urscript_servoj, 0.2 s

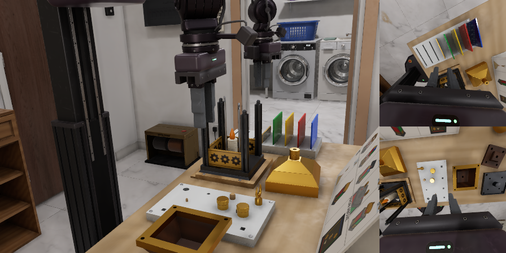R joints 88 48 -112 91 -67 -2 -47, 491 -264 207, 0 0 -100, 0 -100 0, 28. L joints 83 42 -109 96 -67 -8 23, 460 199 187, 0 0 -100, 87 -50 0, 21. Torso joints 945. Base. Camera 758 -798 376, -47 83 -29, 88 47 -6
servoj([1.5344, 0.8330, -1.9468, 1.5918, -1.1638, -0.0373, -0.8117]) # right
rq_move(191) # right
servoj([1.4515, 0.7411, -1.9053, 1.6835, -1.1612, -0.1358, 0.4073]) # left
rq_move(206) # left
set_torso([0.945])
set_base([0.000, 0.000, 0.0000])

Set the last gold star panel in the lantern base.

servoj([1.4048, 0.7860, -1.9011, 1.6372, -1.1250, -0.1479, 0.4725]) # left
rq_move(207) # left
set_base([0.000, 0.000, -0.0001])
